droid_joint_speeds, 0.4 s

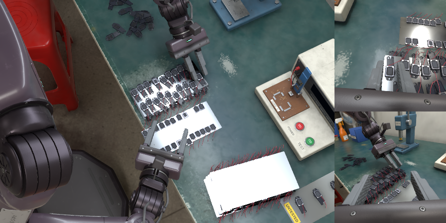R joints -27 -4 24 100 -71 3 167, 381 -124 145, 67 72 -17, 73 -68 0, 70. L joints 55 15 -93 35 -37 36 -155, 561 33 33, 3 -75 -66, -100 -3 0, 22. Torso joints 824. Camera 124 -583 1437, 20 36 -91, 89 -46 1

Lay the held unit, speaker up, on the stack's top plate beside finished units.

[0.00, 0.00, 0.00, 0.00, 0.00, 0.00, 0.00, 0.36, 0.08, 0.30, 0.14, 0.52, -0.11, -0.22, 0.09, 0.59, 0.000]
